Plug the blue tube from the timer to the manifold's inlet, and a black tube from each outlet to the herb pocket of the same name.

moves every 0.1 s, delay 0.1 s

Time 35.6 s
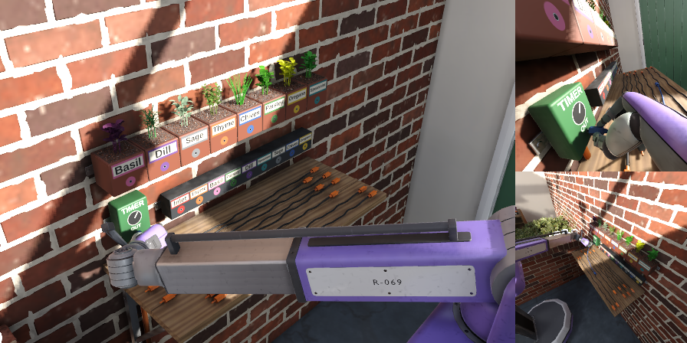C532 R428700492451556567577491563000t513539621i516562622m507533571r492529564l482531557e455671433

R493500504501506500500t506529484i504466485
R492501504501506500500t508532481i503462482
R493501505500505501500t510535477i507458478
R492502506500504501500t512538474i509455474
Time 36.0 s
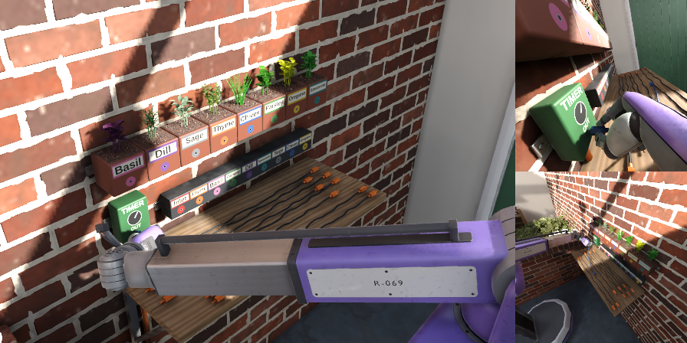C532 R426700492456554572582491557000t510541620i517563622m507533570r492529564l483531557e450672433

R492502507i509454474
R491502507
R491502508
R491503508
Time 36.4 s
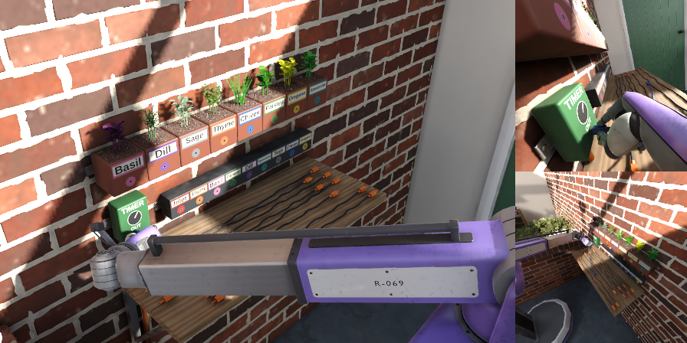C532 R425700493459553574584491553000t507545618i516565623m507533570r492529564l483531557e447673433

R492503507t514533477
hold
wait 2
R498502504
R500502503
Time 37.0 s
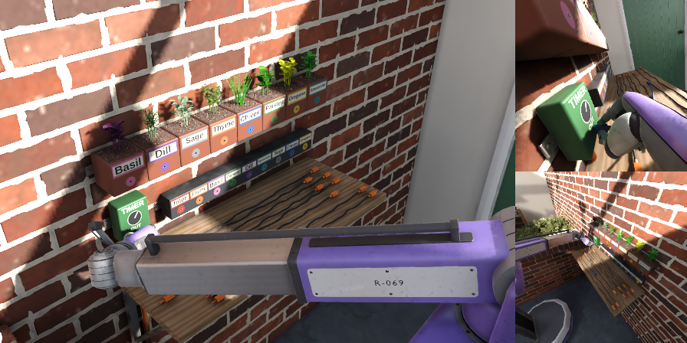C532 R424700493459553574585491553000t507546617i516566623m507533570r492529564l483531557e445673434

R503502501
R504501500t514532478
Rt511523486i506461483m499500503r499500502l500500502
R502501501t508502498i502482495m499501510r499500506l500500508
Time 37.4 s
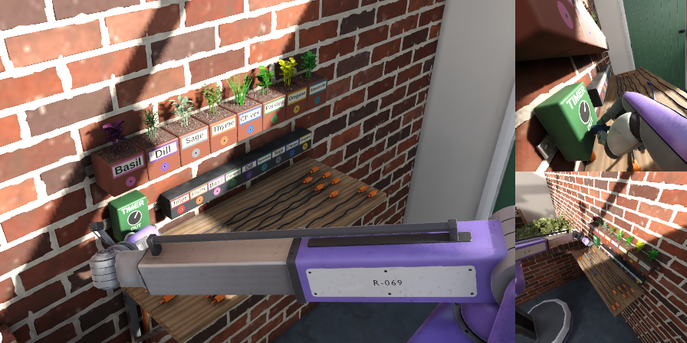C532 R425700493459553574584491553000t508545618i517565623m507533570r492529564l483531557e447673433

Rt507487503i499498499m499501513r499501512l500501512
Rt507485503i498502500m499503513
Rt506486503r500502508
R501499499t502492502m500503505r500502505
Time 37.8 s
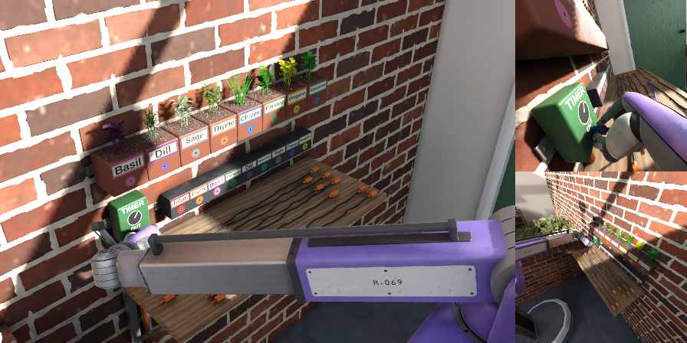C532 R425701493459553574584491553000t514535621i516565622m506534581r491530575l482531567e447673434

R504494496i499499500r500502504l500501502
R507487491499500499500m500501502l500501502
R514477484499499497500
R522469480499497494500t499501500r500499499
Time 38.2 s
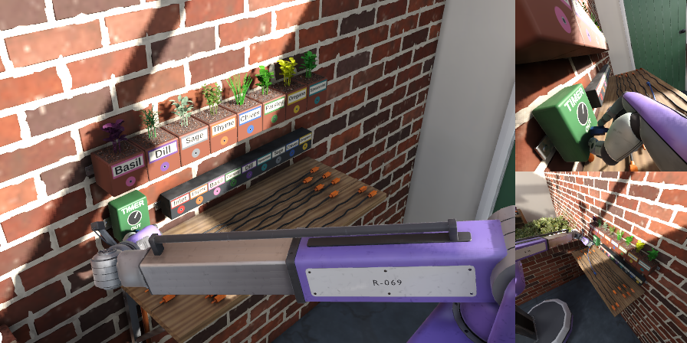C532 R426699492459554573584491554009t516528622i515567623m506537586r491532580l482532570e448671432

R534465482498493487500t499502500i500499500r500499498
R543465487497490480500
R548471495496488475500
R545479503496487474500
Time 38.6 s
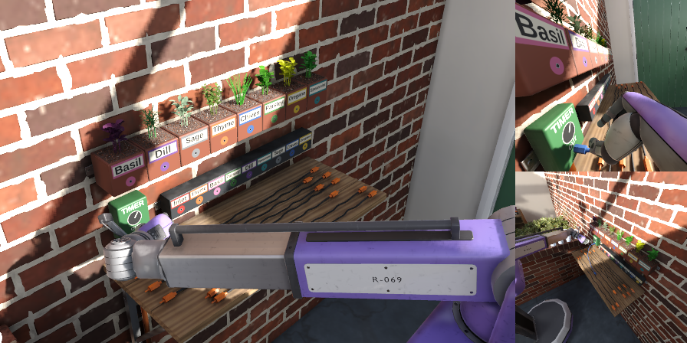C532 R437687485462562568577480561007t515529622i515566623m506537586r491532579l482532570e461659426

R542488509496487473500
R541492513496486473500
R539495515495486473500
R538497516495486473500
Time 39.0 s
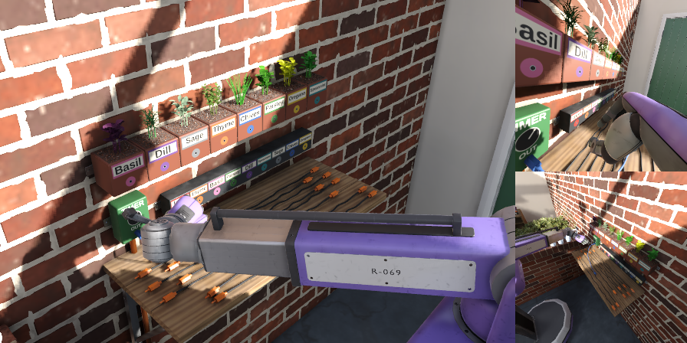C532 R454682487476577559554461574007t515529622i515565623m506537586r491532579l482532570e478652428

R537499517496487472500
R537501518496487472500
R537502519496486472500
R537503519495486473500
